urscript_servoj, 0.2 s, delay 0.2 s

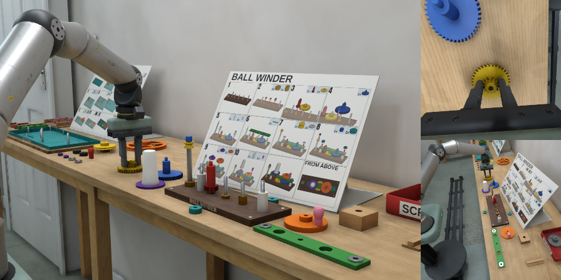R joints -46 50 -15 65 13 67 126, 557 406 25, 0 0 -100, -100 9 0, 30. Torso joints 391. Base. Camera -97 -842 328, 59 79 -17, 80 -60 -1
servoj([-0.8065, 0.8753, -0.2686, 1.1303, 0.2216, 1.1612, 2.2040])
rq_move(187)
set_torso([0.391])
set_base([0.000, 0.000, 0.0000])

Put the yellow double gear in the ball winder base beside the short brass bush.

servoj([-0.7940, 0.7961, -0.2799, 1.1241, 0.2074, 1.2440, 2.1855])
rq_move(255)
